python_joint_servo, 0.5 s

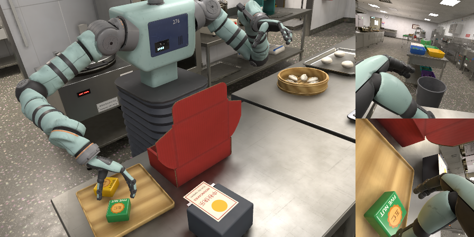R joints -7 69 4 101 100 -53 -49, 424 -470 69, 32 -23 -92, 59 81 0, 76, tips 13 -5 105, 17 84 105, 3 84 105. L joints 36 33 -11 140 53 -94 117, 473 105 342, 43 -76 -49, -90 -37 -22, 81, tips 13 10 103, 18 -89 104, 3 -89 105. Torso joints 267. Base. Camera 988 -640 591, -71 50 -49, 62 78 -10
right.servo_j([-0.118, 1.196, 0.063, 1.765, 1.750, -0.928, -0.856])
right.gripper.move(0.076)
right.move_thumb(0.013, -0.005, 0.105)
right.move_index(0.017, 0.084, 0.105)
right.move_middle(0.003, 0.084, 0.105)
left.servo_j([0.620, 0.584, -0.195, 2.435, 0.925, -1.638, 2.049])
left.gripper.move(0.081)
left.move_thumb(0.013, 0.010, 0.103)
left.move_index(0.018, -0.089, 0.104)
left.move_middle(0.003, -0.089, 0.105)
torso.move(0.267)
base.move(0.000, 0.000, 0.000)

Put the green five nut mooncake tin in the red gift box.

right.servo_j([-0.101, 1.188, 0.054, 1.742, 1.745, -0.928, -0.866])
right.gripper.move(0.077)
right.move_index(0.017, 0.083, 0.105)
left.servo_j([0.620, 0.584, -0.195, 2.437, 0.926, -1.639, 2.050])
